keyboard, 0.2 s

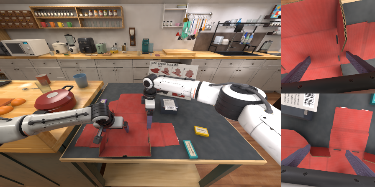R 49 463 410, 0 100 2, -2 2 -100, 128. L -148 500 342, 1 93 36, -100 0 2, 127. Base. Head 0 34. Camera 518, 0 56 83, 100 0 0

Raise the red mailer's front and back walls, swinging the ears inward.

R> a1 r22 s18 k3
